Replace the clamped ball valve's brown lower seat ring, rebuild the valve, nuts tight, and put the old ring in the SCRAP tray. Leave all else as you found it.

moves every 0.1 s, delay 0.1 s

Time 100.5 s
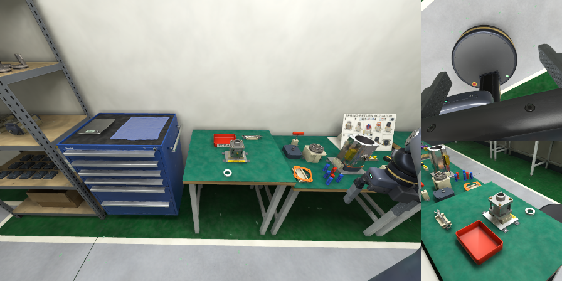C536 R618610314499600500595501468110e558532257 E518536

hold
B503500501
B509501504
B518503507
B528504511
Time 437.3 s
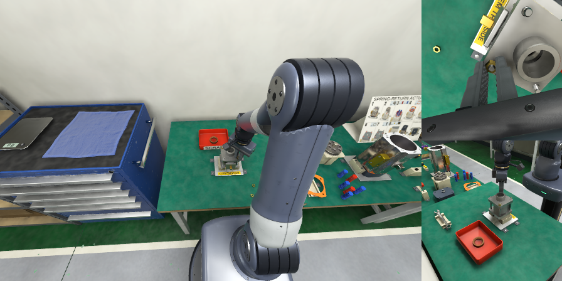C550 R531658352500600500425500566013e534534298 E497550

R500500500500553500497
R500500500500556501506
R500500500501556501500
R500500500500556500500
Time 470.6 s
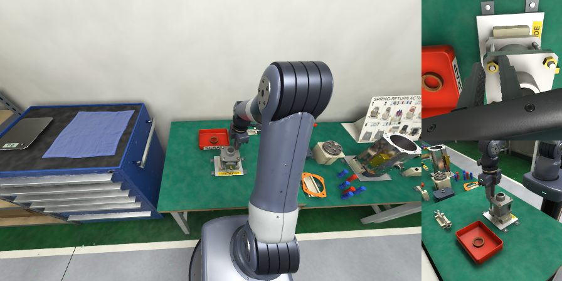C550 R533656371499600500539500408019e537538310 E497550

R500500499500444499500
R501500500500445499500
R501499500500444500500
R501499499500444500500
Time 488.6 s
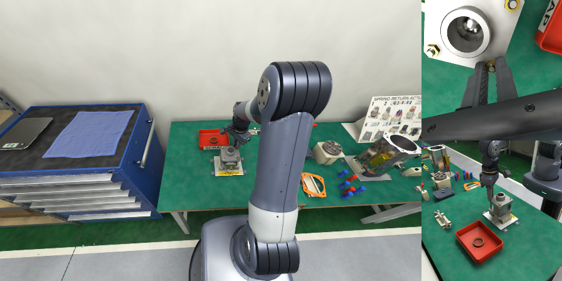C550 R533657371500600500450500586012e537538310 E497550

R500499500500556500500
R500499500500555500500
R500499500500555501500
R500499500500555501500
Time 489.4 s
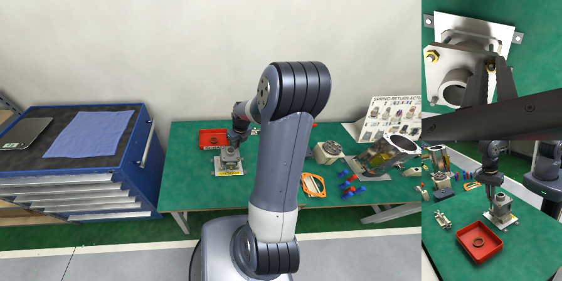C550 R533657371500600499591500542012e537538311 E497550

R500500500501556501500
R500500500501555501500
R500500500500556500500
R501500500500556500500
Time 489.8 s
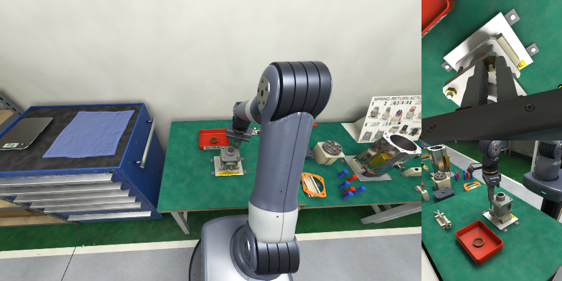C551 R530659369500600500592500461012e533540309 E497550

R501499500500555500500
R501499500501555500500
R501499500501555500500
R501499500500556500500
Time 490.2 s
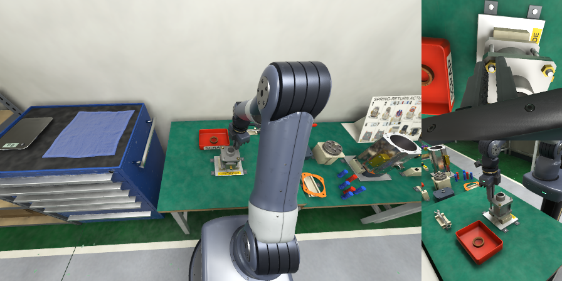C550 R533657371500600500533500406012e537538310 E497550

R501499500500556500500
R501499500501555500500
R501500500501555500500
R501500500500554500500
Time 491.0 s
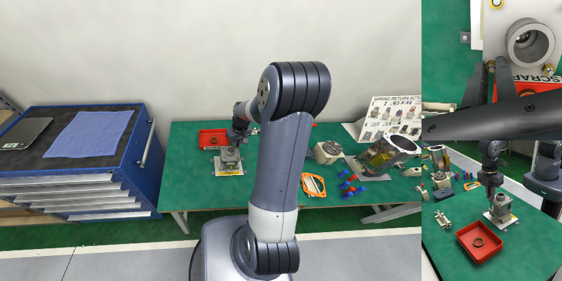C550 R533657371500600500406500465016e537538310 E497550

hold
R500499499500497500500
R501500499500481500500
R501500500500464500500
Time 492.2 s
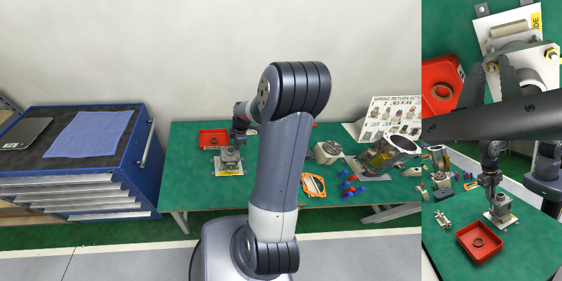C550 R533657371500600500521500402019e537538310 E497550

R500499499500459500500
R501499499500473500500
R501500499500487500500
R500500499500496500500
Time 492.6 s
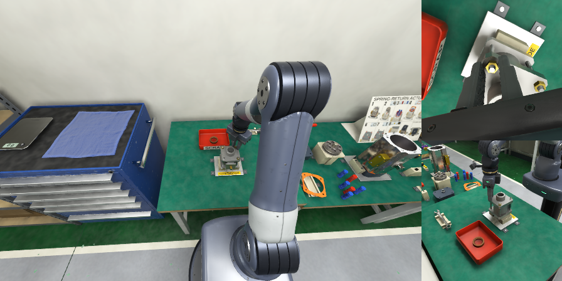C550 R533657371500600500574500433019e537538310 E497550

hold
R500499500500500500480
R501499500
hold
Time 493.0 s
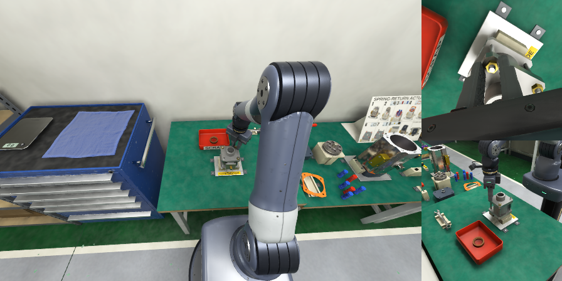C550 R533657371500600500577500436016e537538311 E497550

hold
hold
hold
R500499500500523500500
R500500500500547500500
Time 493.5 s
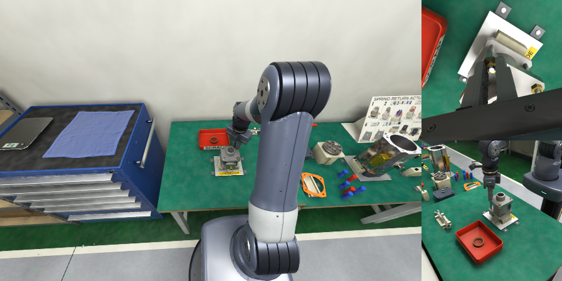C550 R533657371500600500574500432012e537538311 E497550

R500500500500555500500
R500500500501555500500
R500500500501555500500
R500500500501555500500
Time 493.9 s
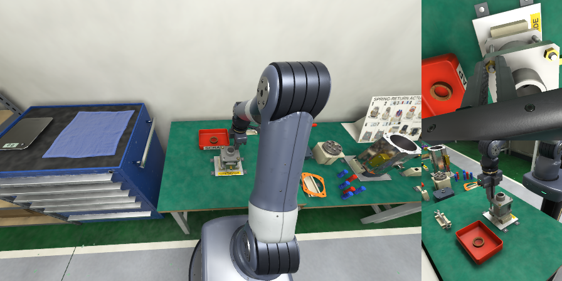C550 R533657371500600500501500400012e537538311 E497550

R500500500500548501500
R500500500500539501500
R501500500500524500500
hold
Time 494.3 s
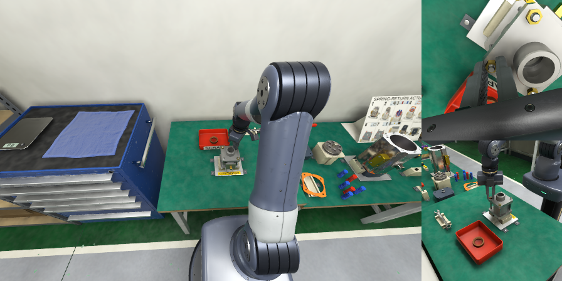C550 R533657371499600499442499419013e537538311 E497550

hold
hold
R501499500501501500510
R501499500501501500506
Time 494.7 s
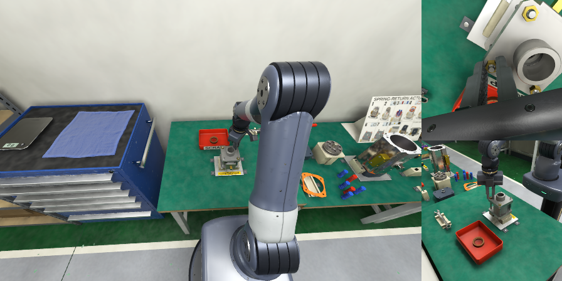C550 R533657371500600499439499421014e537538311 E497550

hold
R500500499
hold
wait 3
R501487499
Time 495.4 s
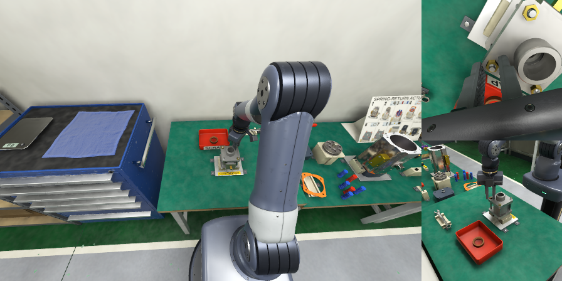C550 R533657371500600500439500421019e537538310 E497550

R502475496500497500500
R507474481500481500500
R512480465500464500505
R517489453500456500500
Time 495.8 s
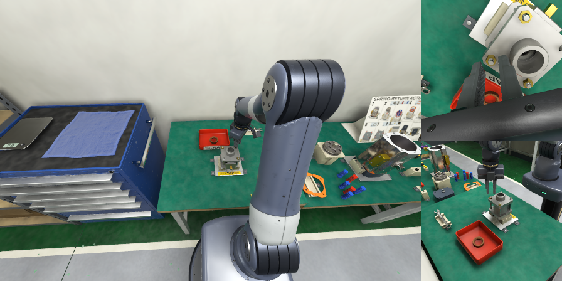C550 R534649368500600500448500414019e538534303 E497550

R519498449500453500500
R519506448499451499500
R518511449499450499500
R517518451500448500500
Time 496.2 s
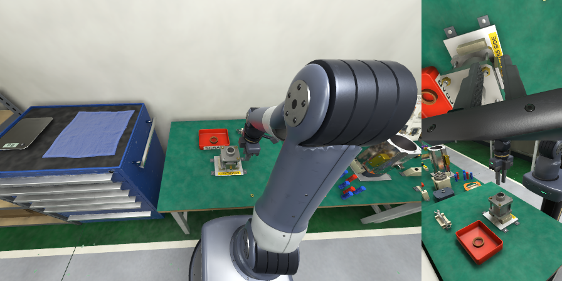C550 R539650346500600500514500401024e536530286 E497550

R517525455500446500500
R515534461499446499500
R512541468499448499500
R508546478500453500500
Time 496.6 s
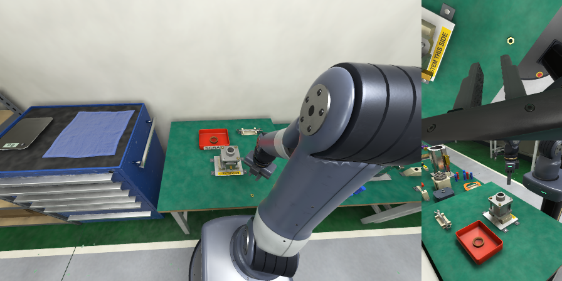C550 R546660326500600500581501441024e539529283 E497550

R505548486500459500500
R503540492500470499500
R501527497500480499500
R500513499500490500500
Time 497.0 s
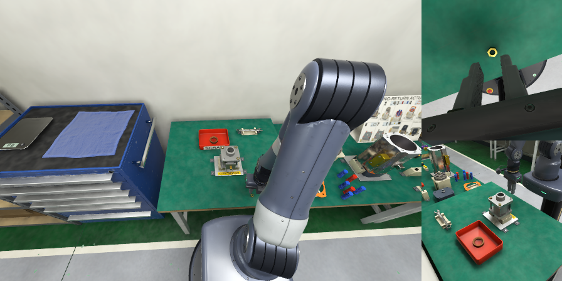C550 R552678320500600500600500497024e549536305 E497550

R500504500
hold
hold
R501507500
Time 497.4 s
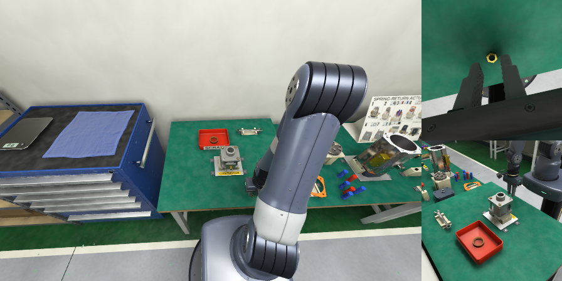C550 R548683319500600500600500505024e546540308 E497550

R501515500
R500516500
R500512500
R500507500
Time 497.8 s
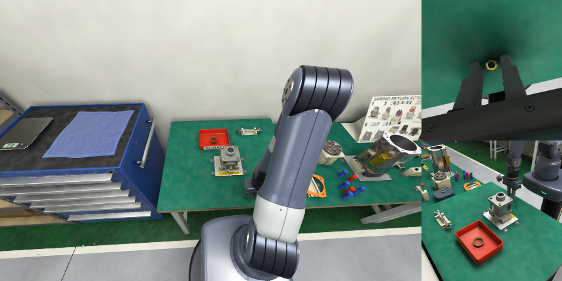C550 R552687320500600500600500506024e552543316 E497550

hold
hold
hold
R501499499500500500485
hold
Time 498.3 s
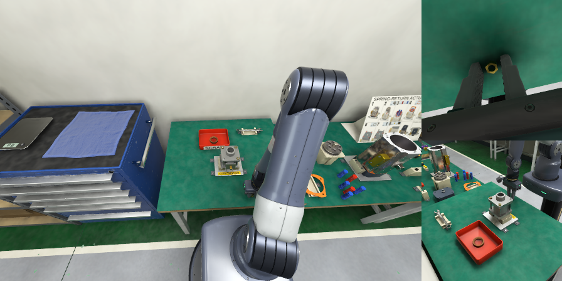C551 R548690319500600500600500505024e548546317 E497550

R500500500
hold
hold
hold
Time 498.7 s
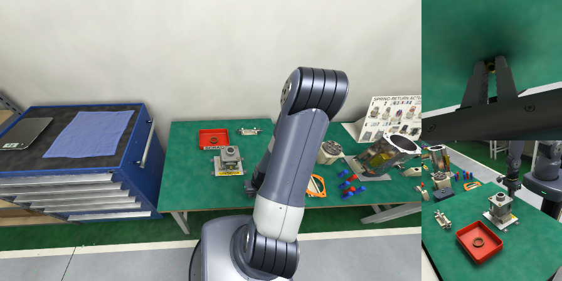C551 R548690319500600500600500505012e548546317 E497550

R500489499500496500500
R500476500500490500500
R498463501500480500500
R495456504500470500500
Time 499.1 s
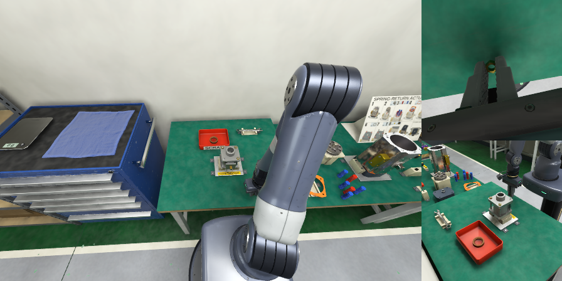C550 R552681320500600500599500517012e551540312 E497550

R490452508500461500500
R486452513500455500500
R480456519500451500500
R475462524500448500500
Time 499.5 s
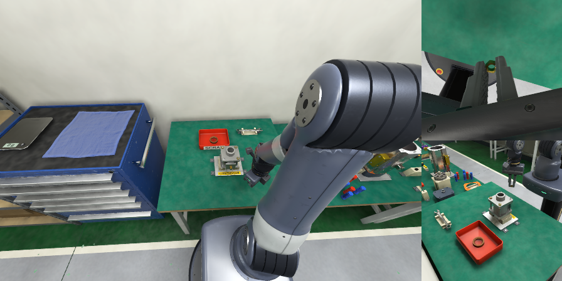C550 R543663324500600500572500569012e539530286 E497550

R469470530500446500500
R466477533500447500500
R464485535500449500500
R463491536500451500500
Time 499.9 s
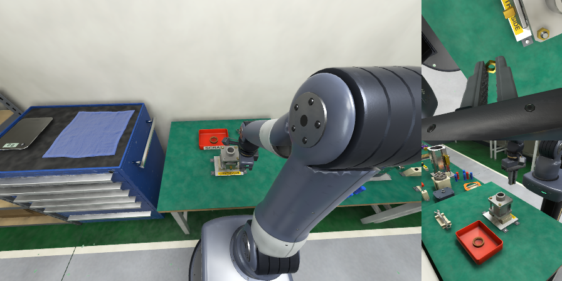C550 R530650337500600500501500600012e534528279 E497550

R463498535500454501500
R467503532500458501500
R480511520500473500500
R493516508500489500500
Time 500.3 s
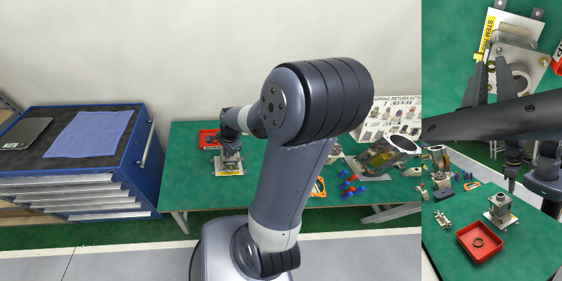C550 R518649352500600499439501579012e533530292 E497550

R499512501501497501500
hold
hold
hold
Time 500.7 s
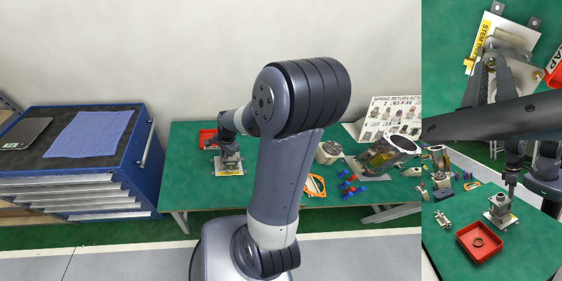C550 R517653353500600500435500576012e531532296 E497550

R501500500
R501502500
R501504499
R501505499
R501505500
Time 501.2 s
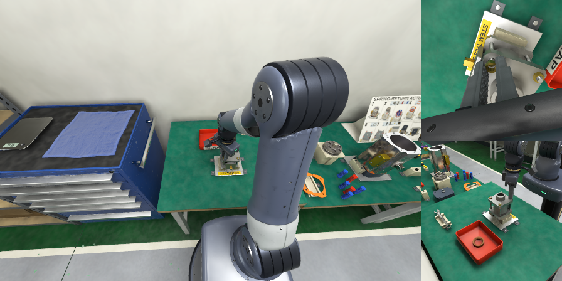C550 R517654353500600500435500576012e531532297 E497550

R501505500
R501504499
R501502499
hold
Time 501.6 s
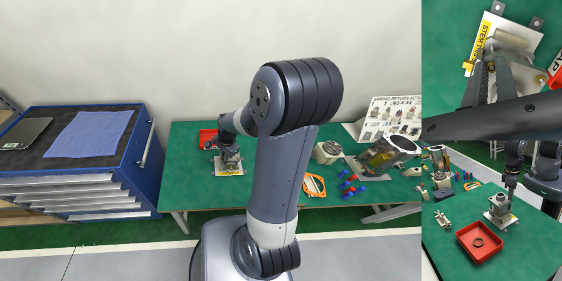C551 R514658352500600500436500577012e527534297 E497550

hold
R501501500500512500500
R501501500500525500500
R501501500500539500500
R501501500500549500500
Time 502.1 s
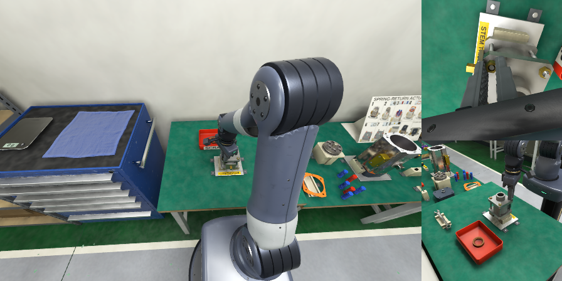C550 R514658352500600500457500590012e527534297 E497550

R501501500500554500500
R500501500500556500500
R500501500500556500500
R501501500500557501500
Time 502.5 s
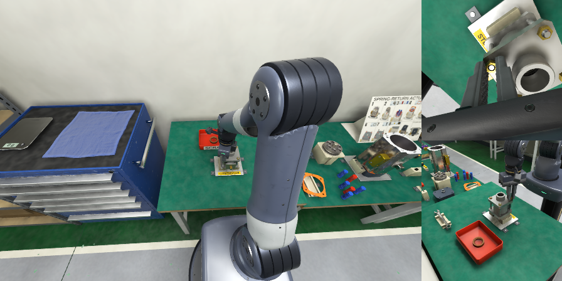C550 R514658352500600500535500594012e527534297 E497550

R501501500500556501500
R501501500500556500500
R501501500500556500500
R501501500500556500500
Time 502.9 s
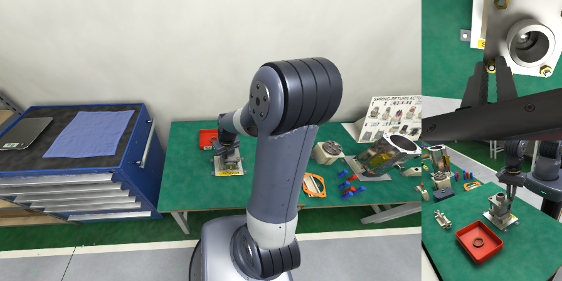C550 R514658351500600500593500537012e527534298 E497550

R501501500500557500500
R501501500500556500500
R501501500500556500500
R501501500500556500500
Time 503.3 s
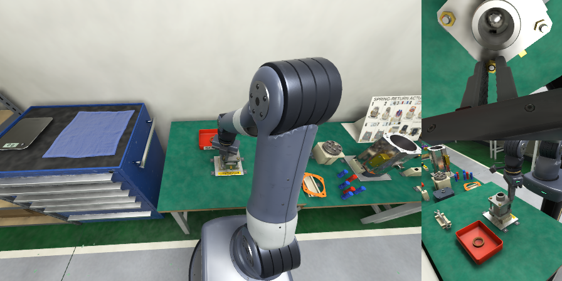C550 R514658351500600499590500456012e527535298 E497550

R501501500501556500500
R501501500501556500500
R501501500500556500500
R501501500500556500500
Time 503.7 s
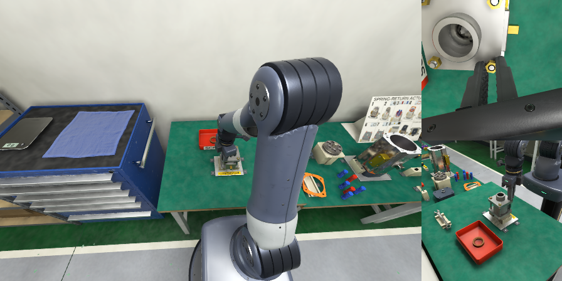C550 R514658351500600500528500404012e527534298 E497550

R501501500500557500500
R501501500500557500500
R501501500500556500500
R501501500501554500500
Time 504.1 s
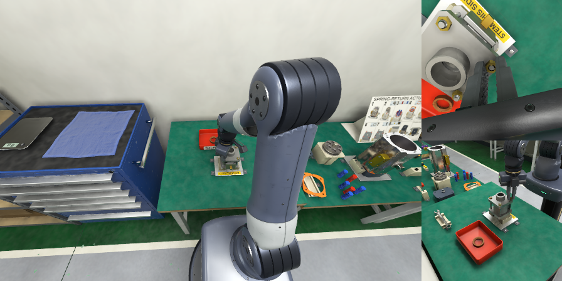C550 R514658352500600499447499415012e527535298 E497550

R501501500501541500500
R501501500500527500510
R501501499500514500507
hold
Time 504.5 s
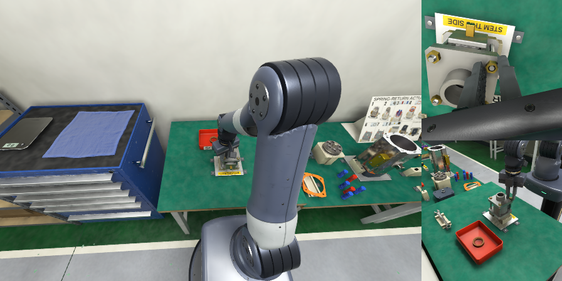C550 R514658352500600500411500454020e527535298 E497550

hold
R500499500500496500500
R500499500500477500500
R501499500500457500500
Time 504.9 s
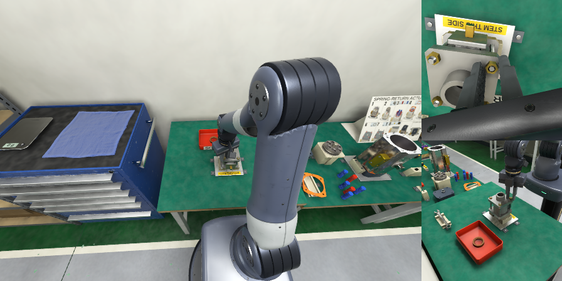C550 R517656353500600500414500449019e531533299 E497550

R501499500500447500500
R501499500500445500500
R500500499500445500500
R500500499500445500500
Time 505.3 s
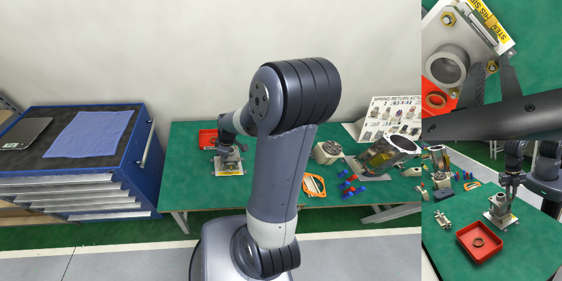C550 R517656353500600500476500403019e531533299 E497550

R501500499500445500500
R501499500500445500500
R501499500500444500500
R500500500500444500500
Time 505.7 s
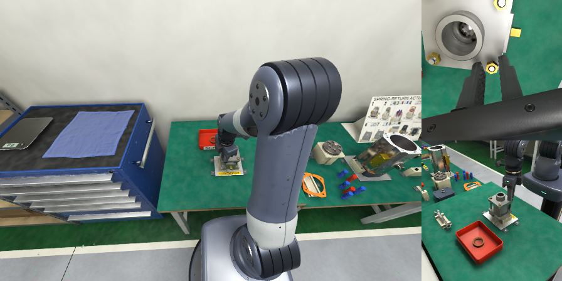C550 R517656353500600500555500417019e531533299 E497550

R500500499500444500500
R501499499500445500500
R501499499500445500500
R501500500500444500500
